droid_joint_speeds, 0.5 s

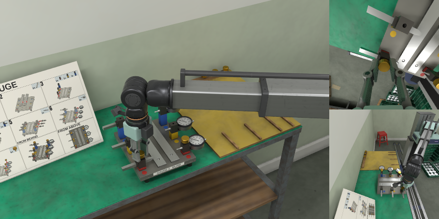R joints 32 90 212 212 0 -90 -146, 797 -474 107, 0 0 -100, -92 -40 0, 24. Torso joints 702. Base. Camera 1103 341 926, -35 -72 -60, -89 45 -3

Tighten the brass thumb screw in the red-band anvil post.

[0.00, 0.00, 0.001, 0.001, 0.00, 0.00, 2.23, 1.00, 0.000, 0.000, 0.000, 0.000]
